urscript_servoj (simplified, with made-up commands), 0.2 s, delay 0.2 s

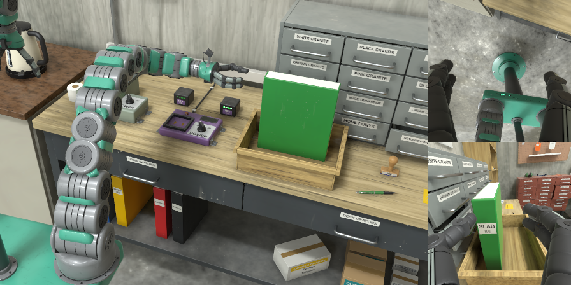R joints -4 15 -1 18 94 -32 28, 692 -508 878, -2 -100 -2, -100 2 -1, 68, tips 0 -43 145, 12 42 146, -12 42 146. L joints -5 2 4 18 -9 33 100, 493 233 879, 0 1 -100, 13 -99 -1, 126, tips 0 75 145, 12 -74 147, -12 -74 147. Camera -753 -781 1648, 79 20 -58, 26 -97 2
right: servoj([-0.0701, 0.2537, -0.0088, 0.3191, 1.6425, -0.5501, 0.4802])
right: rq_move(118)
right: set_thumb([0.000, -0.043, 0.145])
right: set_index([0.012, 0.042, 0.146])
right: set_middle([-0.012, 0.042, 0.146])
left: servoj([-0.0901, 0.0422, 0.0776, 0.3166, -0.1634, 0.5816, 1.7426])
left: rq_move(0)
left: set_thumb([0.000, 0.075, 0.145])
left: set_index([0.012, -0.074, 0.147])
left: set_middle([-0.012, -0.074, 0.147])

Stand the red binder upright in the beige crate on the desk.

right: servoj([-0.1895, 0.1930, -0.0375, 0.4192, 1.7609, -0.5555, 0.7106])
right: rq_move(117)
